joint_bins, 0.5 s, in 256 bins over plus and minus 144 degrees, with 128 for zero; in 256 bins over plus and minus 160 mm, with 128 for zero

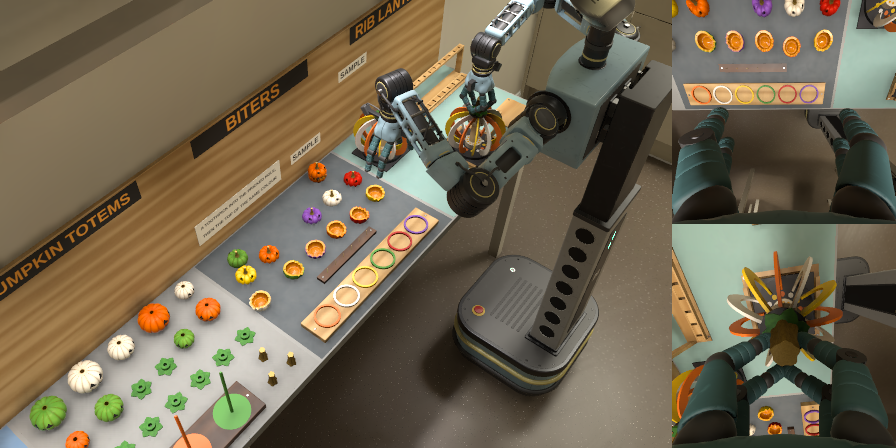R joints 99 24 -103 115 94 -79 -84, 362 -24 183, 0 -1 -100, -99 11 0, 20, tips 18 -17 131, 19 19 131, -19 5 126, -19 -5 126. L joints -61 83 88 112 98 -116 107, 338 458 339, 0 0 -100, 0 -100 0, 112, tips 19 66 131, 19 -66 131, -19 -66 131, -19 66 131. Torso joints 740. Base. Camera -385 1499 1514, 44 -50 -75, -76 -64 -2

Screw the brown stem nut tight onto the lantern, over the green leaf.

129 130 126 127 129 129 179 13 128 128 128 128 128 128 128 128 128 128 128 128 128 128 128 128 128 128 128 255 128 128 128 128 128 128 128 128 128 128 128 128 129 128 128 128
